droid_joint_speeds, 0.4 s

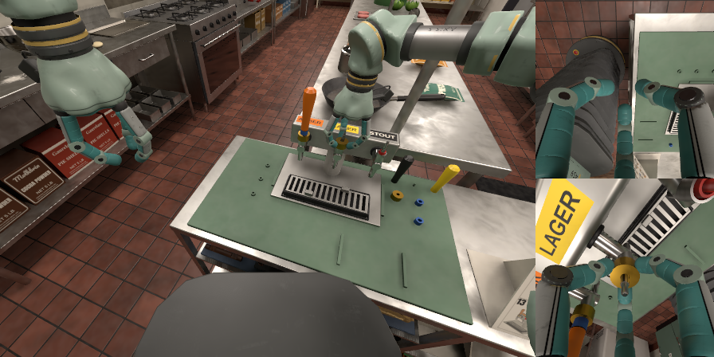R joints 113 30 -115 81 -98 96 28, 570 -199 1014, 0 -1 -100, -98 20 0, 28, tips 0 -22 145, 20 10 145, -18 11 146. L joints 120 49 -86 117 -107 131 35, 376 230 1146, 0 0 -100, 98 17 0, 28, tips 0 22 147, 19 -11 146, -19 -11 146. Torso joints 348. Base. Head 0 48. Camera 106 0 1381, 67 0 -75, 0 -100 0

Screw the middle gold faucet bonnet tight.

[-0.06, 0.02, 0.10, -0.01, -0.09, 0.09, 2.15, 0.91, 0.000, 0.000, 0.000, -0.001, 0.002, 0.001, 0.000, 0.000, 0.000, 0.00, 0.00, 0.00, 0.00, 0.00, 0.00, 0.00, 0.81, 0.000, 0.000, 0.000, 0.000, 0.000, 0.000, 0.000, 0.000, 0.000, 0.000, 0.000, 0.000, 0.000, 0.00, 0.00]
